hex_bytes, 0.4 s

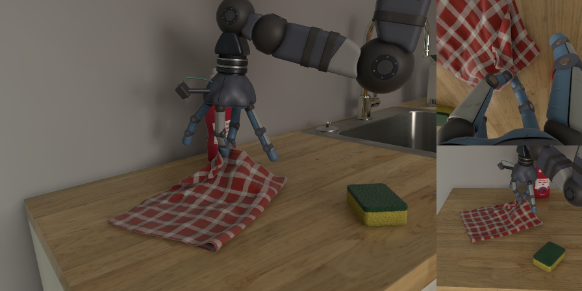R 2 200 721, -13 99 4, 42 2 91, 0, tips 0 -4 148, 90 0 145, 1 10 151, -99 0 141. Base. Camera 276, -2 26 97, 100 7 0

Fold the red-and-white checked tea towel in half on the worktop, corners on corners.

81B8398157F87C284FFF1800800800800800800800800800800800800800800800
